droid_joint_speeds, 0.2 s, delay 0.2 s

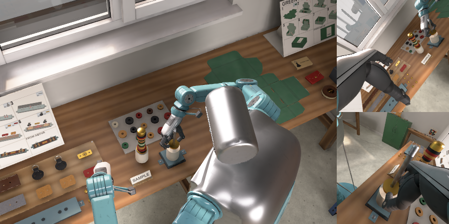R joints 38 47 -44 120 82 -70 -8, 350 -113 105, -33 14 -93, 40 92 0, 24, tips 16 20 107, 16 73 108, 7 44 63. L joints 9 107 20 129 117 -58 -1, 382 271 355, 0 0 -100, -71 70 0, 96, tips 15 12 123, 21 -106 124, 4 -106 125. Torso joints 280. Base. Camera -52 675 1558, 29 -51 -81, -84 -54 4

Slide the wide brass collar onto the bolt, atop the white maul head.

[0.00, 0.00, -0.01, 0.00, -0.01, 0.01, 0.00, 0.91, 0.000, 0.000, 0.000, 0.000, 0.000, 0.000, 0.000, 0.000, 0.000, 0.00, 0.00, 0.00, 0.00, 0.00, 0.00, 0.00, 0.00, 0.000, 0.000, 0.000, 0.000, 0.000, 0.000, 0.000, 0.000, 0.000, 0.000, 0.000, 0.000, 0.00]
